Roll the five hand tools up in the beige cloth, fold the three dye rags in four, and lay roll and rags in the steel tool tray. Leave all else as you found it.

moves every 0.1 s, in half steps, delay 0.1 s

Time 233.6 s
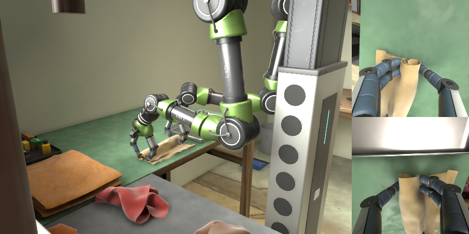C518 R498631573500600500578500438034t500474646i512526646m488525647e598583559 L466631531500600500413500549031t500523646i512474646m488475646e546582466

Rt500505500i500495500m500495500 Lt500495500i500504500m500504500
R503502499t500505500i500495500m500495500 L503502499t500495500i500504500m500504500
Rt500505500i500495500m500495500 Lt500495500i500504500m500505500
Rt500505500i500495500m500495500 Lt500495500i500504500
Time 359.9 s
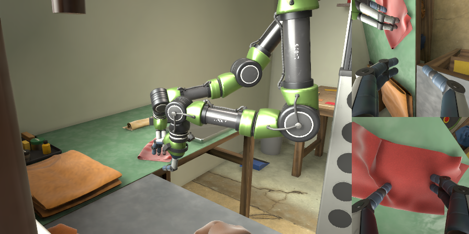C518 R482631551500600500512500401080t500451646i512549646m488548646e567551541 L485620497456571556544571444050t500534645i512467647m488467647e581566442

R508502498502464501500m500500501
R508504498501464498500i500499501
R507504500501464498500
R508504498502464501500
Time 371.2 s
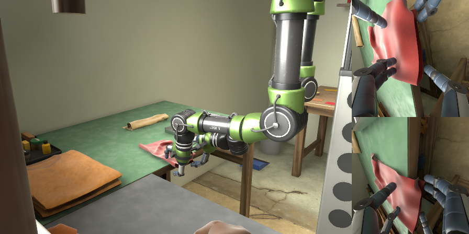C518 R512637541441570540559571461057t500462645i512537646m488537647e622567546 L495637522470571563531570436057t500538645i512463646m488463647e572567445

R494484505 L495486507
R499480502 L499480502
R502478501 L500478500
R503476499 L503476499
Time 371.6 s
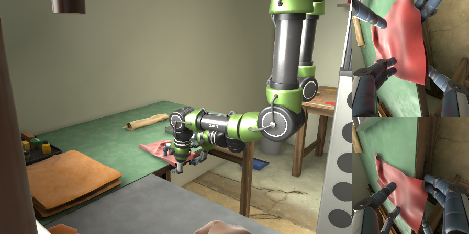C518 R511635542441570540559571461057t500462645i512537646m488537647e622567546 L493635523470571563531570436057t500538645i512463646m488463647e571567445

R503476499 L503476499
R501476498 L502476501
R500478500 L500478500
R500482500 L500482500
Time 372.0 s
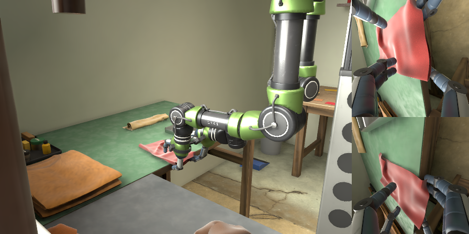C518 R511631542441570540559571461057t500462645i512537646m488537647e624567547 L494631523470571563531570436057t500538645i512463646m488463647e571567445

hold
R503492499 L503494499
R503496499 L503496499
hold
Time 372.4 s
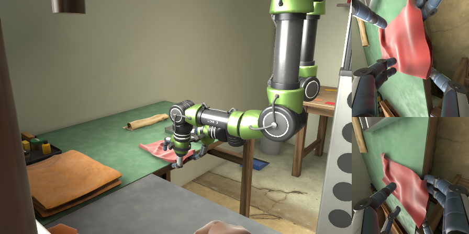C518 R511629542441570540559571461057t500462645i512537646m488537647e624567548 L493629523470571563531570436057t500538645i512463646m488463647e571567445

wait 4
R504500498t500505500i500495500m500495500 L502500497t500495500i500505500m500505500
R504502498 L503502495
R505504496t500505500i500495500m500495500 Lt500495500i500505500m500505500
R505504496t500505500i500495500m500495500 L503504495502498501500t500495500i500505500m500505500
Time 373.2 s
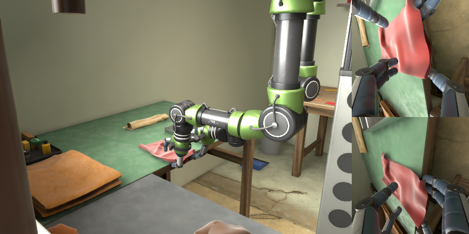C518 R511629542441570540559571461050t500466646i512533647m488533647e625567548 L494630523470571563531570436050t500534645i512467647m488467647e571567445

R506504495t500505500i500495500m500495500 L503504495t500495500i500505500m500505500
Rt500505500i500495500m500495500 L505504493t500495500i500505500m500505500
R507504497t500505500i500495500m500495500 L505502493t500495500i500505500m500505500
R507504497t500505500i500495500m500495500 L505502493t500495500i500505500m500505500
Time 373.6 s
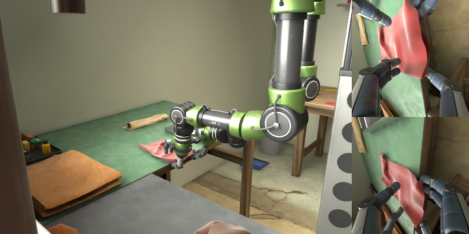C518 R512630541441570540558571461039t500471646i512528647m488528647e625567548 L494630522469571564531571437039t500528645i512473647m488472647e572567444

R508504496t500505500i500495500m500495500 L505504493t500495500i500505500m500505500
R508504496497502501500t500505500i500495500m500495500 L505504493t500495500i500505500m500505500
Rt500505500i500495500m500495500 L505504493t500495500i500505500m500505500
R505504496t500505500i500495500m500495500 L505504493t500495500i500505500m500505500
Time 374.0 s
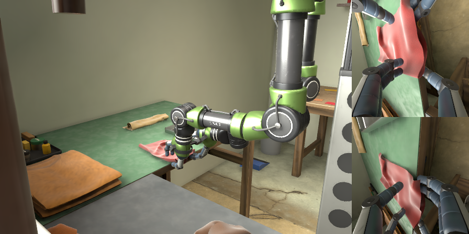C518 R513631541441571540558571460027t500477646i512522647m488522647e625567548 L494631521469571564531571437027t500522645i512478647m488478647e573567444

R505502496500500500500t500505500i500495500m500495500 L505504493t500495500i500505500m500505500
R505504496t500505500i500495500m500495500 L505504493t500495500i500505500m500505500
R507502497t500505500i500495500m500495500 L502504494t500495500i500505500m500505500
R508504496t500505500i500495500m500495500 L502504494t500495500i500505500m500505500
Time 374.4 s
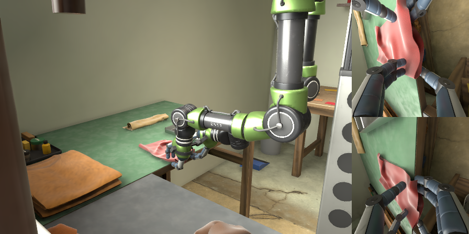C518 R513632540441571540558571460016t500483646i512516647m488516647e624567548 L495632520469571564531571437015t500516645i512484647m488484647e574567443

Rt500505500i500495500m500495500 L503504495t500495500i500505500m500505500
R505504496t500505500i500495500m500495500 L505502493t500495500i500505500m500505500
Rt500505500i500495500m500494500 Lt500495500i500505500m500505500
R504502498t500505500i500495500m500494500 Lt500495500i500505500m500505500
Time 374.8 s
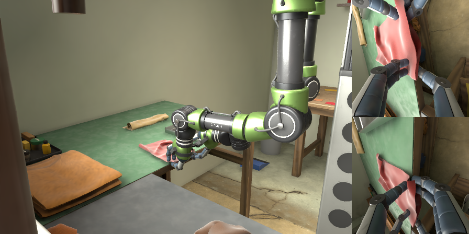C518 R514633540441571540558571460004t500489646i512511647m488511647e625567548 L495633519469571564531571437004t500511646i512490647m488489647e574567443

Rt500505500i500495500m500494500 Lt500495500i500505500m500506500
Rt500506499i500494499m500493499 Lt500494500i500506500m500506500
Rt500502499i500493499m500492499 Lt500493499i500507499m500507499
Ri500492499m500496499 Lt500498499i500508499m500508499
Rt500504498i500494498m500496498 Lt500490495i500508496m500509496
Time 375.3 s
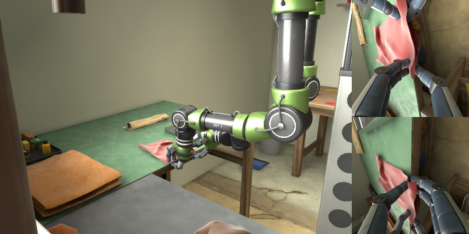C518 R514633540441571540558571460001t500490647i512508648m488507648e625567548 L495633519469571564531571437000t500509648i512492648m488492649e574567443

Rt500511495i500493496m500492496 Lt500483492i500512494m500513494
Rt500511496 Lt500478489i500515492m500516491
Lm500517492
Ri500493497
hold
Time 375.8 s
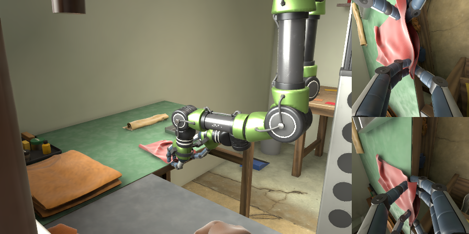C518 R514633540441571540558571460000t500490647i512508648m488507648e625567548 L495633519469571564531571437000t500509647i512494647m488493648e574567443

Rt500511496i500492497
Rm500491496
R500496500t500510496m500492497 L502498501
R499492502 L499494502
R497486505498502499500t500511495 L497488505
R493476510498502496500t500510496i500492497 L493478510
R491468513498504496500 L491470513t500481491i500514494m500515493
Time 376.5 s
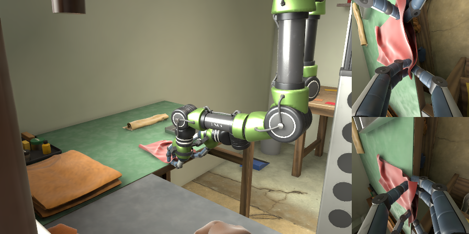C518 R514632540442571539559570459000t500493646i512509648m488506648e625567548 L495632519469571564531571436000t500507647i512494647m488494648e574567443

R487462515498504496500 L486462517t500486494i500510496m500511495
R486460517498504496500 L486464517m500510495
R486462517498504496500i500493497 L488466518t500488495i500509497m500509496
R486464517497502493500t500508496m500491496 L486466520498502499500t500489495m500508496
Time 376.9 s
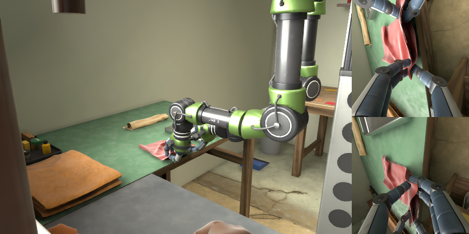C518 R512626542445574540560568457000t500493646i512506647m488506648e626567548 L493626522469571564531571436000t500507647i512494647m488494648e572567444

R485468519494502491500 L484468520497502498500i500508496
R484470520492500487500 L481470524494500498500
R481474524489500485500 L480474525492500497500
R480474525489500485500 L479476527491500496500
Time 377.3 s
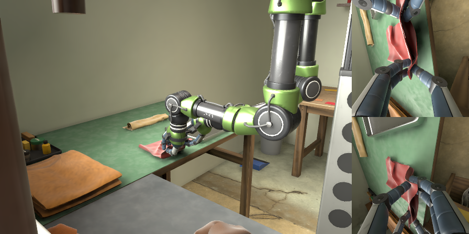C518 R509621546450578537563563454000t500493646i512506647m488506648e626567548 L490621526470572562532569435000t500507647i512494647m488494648e568567447

R479474527489500485500 L479476527489500495500
R480474525489500485500 L479476527489500495500
R480474525489500485500 L478476529491500496500
R480476525489500485500 L478476529492500494500i500509497
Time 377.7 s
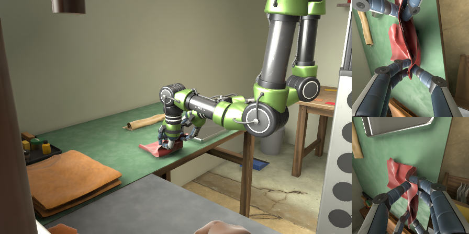C518 R506617550457585532568553450000t500493646i512506647m488506648e624567547 L486618530472577558533564431000t500507647i512494647m488494648e562567453

R479478527489500485500 L478478529492500494500
R479482527489500485500 L478482529491500496500
R478488529489500485500 L478488529489500495500
R476494527489500485500 L477494530489500495500
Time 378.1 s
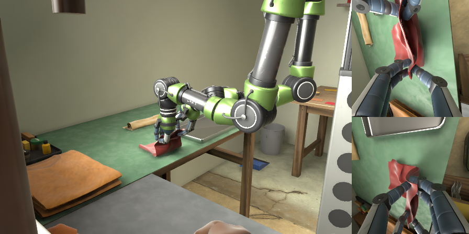C518 R502614554465590526573543447000t500493646i512506647m488506648e620567545 L482614535474580554535560428000t500507647i512494648m488494648e555566459

R478498529490500483500 L476498532489500495500
R475502529488500482500 L476502532487500494500
R477504530488500482500 L476504532487500494500
R477506530487500484500 L476506532487500494500
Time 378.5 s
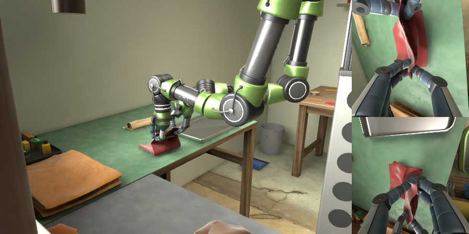C518 R498614559474595519576532444000t500493646i512506647m488506648e614567545 L478615540477585548537553424000t500507647i512494648m488494648e548564466

R477506530487500484500 L476506532487500494500
R478510529489500485500 L477508530487500494500
R477512526489500485500 L478512529489500495500
R480516525490500486500 L479518527489500495500
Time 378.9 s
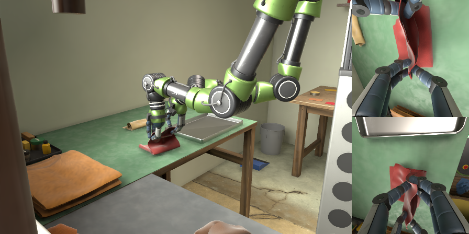C518 R494616564483598512579521442000t500493645i512506647m488506648e605566545 L474616545480589542539546420000t500507647i512494648m488494648e541560474

R482520522492500487500 L481522524491500496500
R485526521494500488500 L482524522491500496500
R485528519492500490500 L484528520491500496500
R486530517492500490500 L485528519491500496500
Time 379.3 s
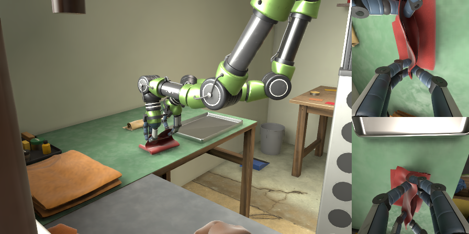C518 R491620567491599507580512441000t500493645i512506647m488506648e598565547 L471620549483591537540541418000t500507647i512494648m488494648e535556481

R486528517492500490500 L485528519491500496500
R489526516494500491500 L487524515492500497500
R491518513495500494500 L492518512
R495512507 L495512507
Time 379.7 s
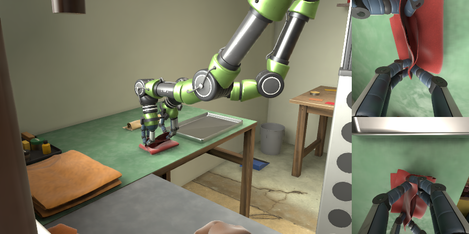C518 R489625570496600503581505441000t500493645i512506647m488506648e592563548 L468625553485593532541535416000t500507647i512494648m488494648e529550488

L499504502498500499500
hold
hold
hold
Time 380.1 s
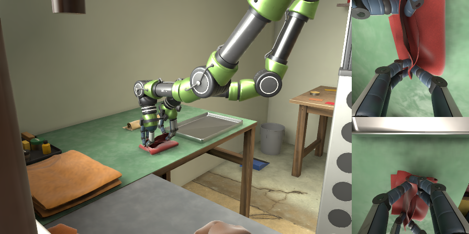C518 R489626571497600502581504441000t500493645i512506647m488506648e590562549 L468626553485594531541534416000t500507647i512494648m488494648e527548490

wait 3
L501498498
hold
hold
R500498500t500506498i500496498m500494497 L498498499t500491496i500506497m500506497
R499496502t500498499i500503499m500502498 L497496501t500501498i500498498m500498498
R497494505t500488500i500512500m500511499 L495494504t500511499i500489499m500488499
R494492508t500485500i500514500m500514499 L495492507502500501500t500515499i500486499m500485499
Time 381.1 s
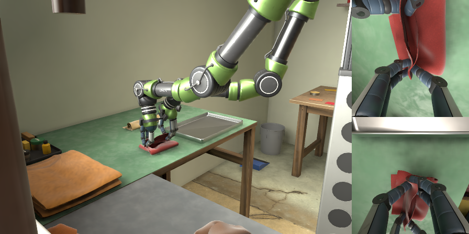C518 R488626571497600502581504441000t500493645i512506647m488507648e590562549 L467626553486594531541534416000t500507646i512493647m488494647e527548490

R493490510t500487500i500512500m500513500 L494490508t500514500i500487500
R492488509t500494500m500507500 L494490508503500502500t500507500i500493500
R492488509 L494488508
R492488509 L495488507
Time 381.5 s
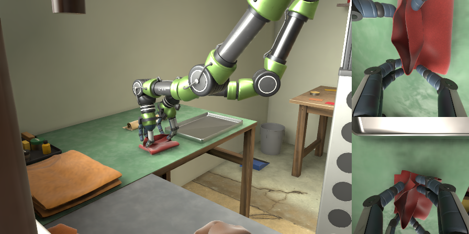C518 R487625573497600502581504441025t500478645i512520647m488521647e589562549 L466625555485594532541535416025t500522645i512480646m488480646e526547491

R493488510 L494486508502500504500
R494488508 L494486508
R496486509 L495486507503500502500
R497484508 L497486505503500502500
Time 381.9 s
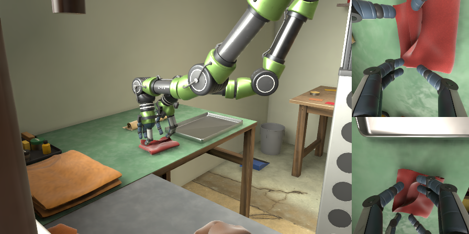C518 R486623574497600502581503441026t500478645i512521647m488521647e587561550 L465623556484593533540537416026t500522645i512479646m488479646e526546491

R498482506 L498484503505500503500
R499482504 L499484502505500503500
R499482504 L500482500506500502500
R501482506 L500482500506500502500
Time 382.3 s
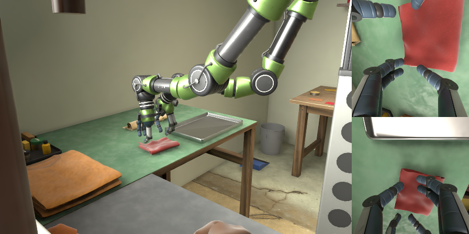C518 R485621575497600502581504441026t500478645i512521647m488521647e587561550 L464621557482592535540539417026t500522645i512479646m488479646e526547491

R502482504 L500482500506500502500
R502482504 L499482502507500505500
R502482504 L499482502507500505500
R502482504 L500482500
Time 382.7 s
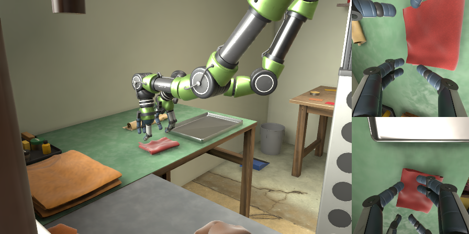C518 R485618576497600502581504441026t500478645i512521647m488521647e587561551 L464618557481591538539542419026t500522645i512479646m488479646e527549489

R502482504 L500482500506500502500
R502482504 L500482500506500502500
R502486504 L500486500
R502490501 L500490500503500502500
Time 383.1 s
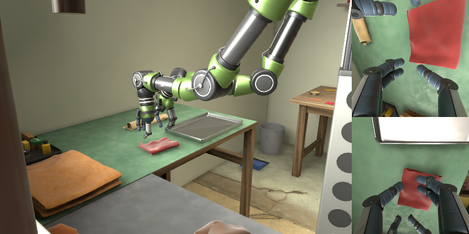C518 R485615577497600502581504441026t500478645i512521647m488521647e587561551 L463616558480589541539546420026t500522645i512479646m488479646e528550487

R502494501
hold
hold
hold
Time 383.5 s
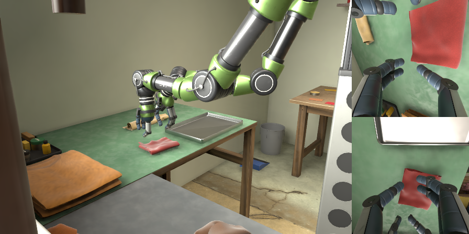C518 R485614578497600502581504441026t500478645i512521647m488521647e587561551 L463615558479588542538547421026t500522645i512479646m488479646e529551487

hold
R508496498502502501500 L506498499
R516494499505506503500 L509500501
R530490502507510507500 L517502504502500501500
R544486503511514512500 L523504506503500502500
R555484504514518515500 L527504506
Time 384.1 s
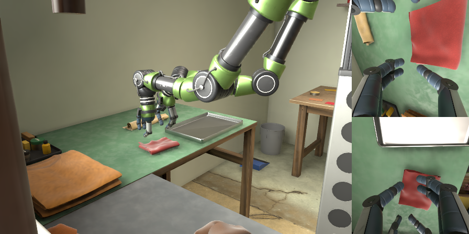C518 R487613578495600504579506439026t500478645i512521647m488521647e589562550 L464615558479588542538547421026t500522645i512479646m488479646e530551487

R558482504516520516500 L532504507506500502500
R560482505518520517500 L533506508506502502500
R560484505518522517500 L533508508506502502500
R560484505518522517500 L530508509
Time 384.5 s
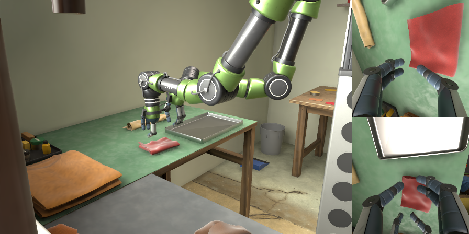C518 R496611579488598513571518432026t500478645i512521647m488521647e601565548 L469616560478587545538550422026t500522645i512479646m488479646e533553485

R561484503516522516500 L530508509503500502500
R562484499514518515500 L526510508503500502500
R561486493514516512500 L522512508503500502500
R560490488512512511500 L515518503
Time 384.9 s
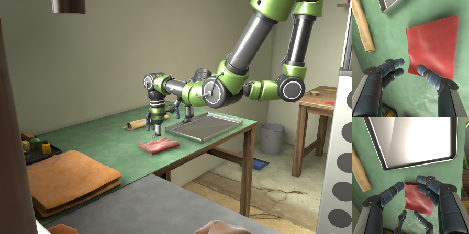C518 R505608580481595524560531426026t500478645i512521647m488521647e613567546 L473617561477585547537552423026t500522645i512479646m488479646e536555484

R559492482513510509500 L511520502
R559494478512510508500 L509522501
R559494478512510508500 L509520501
R560494476510510507500 L509520501
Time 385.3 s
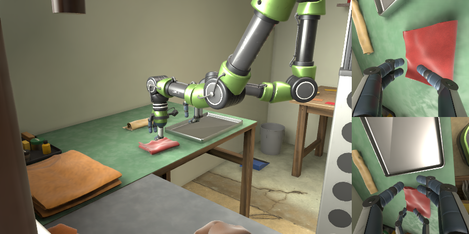C518 R515607577477592532553539425026t500478645i512521647m488521647e624567545 L475621562477585547536553423026t500522645i512479646m488479646e537556483

R559492478510508507500 L507520500
R556494478511508505500 L506520502
R552494480509508504500 L506520502
R543496483507506505500 L506516502
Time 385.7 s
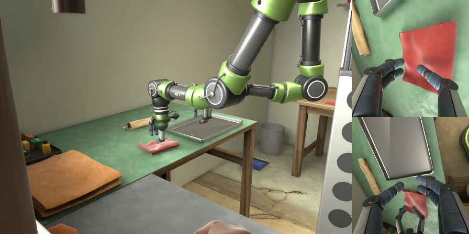C518 R525606574475589539548546425026t500478645i512521647m488521647e633566547 L476624562477585547536553423026t500522645i512479646m488479646e538556484

R531496487505504503500 L504510501
R517498492
hold
hold
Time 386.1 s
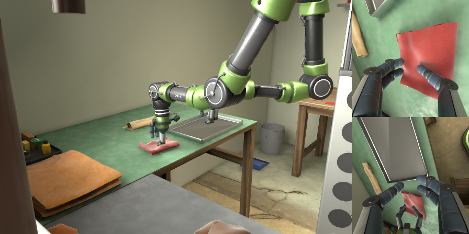C518 R530605572474587542544550425026t500478645i512521647m488521647e638566548 L477627563477585547536553423026t500522645i512479646m488479646e538556484

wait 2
L501500498
L500502500
hold
L499502502
